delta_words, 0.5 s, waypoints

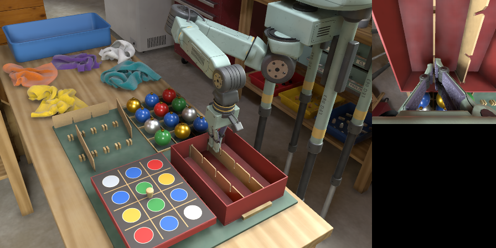R 110 687 871, -6 99 10, -85 0 -53, 2. Base. Camera 751, 1 58 82, 100 -2 0

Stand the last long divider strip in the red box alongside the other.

R down 1 tipaway 0 open 11 B500500500
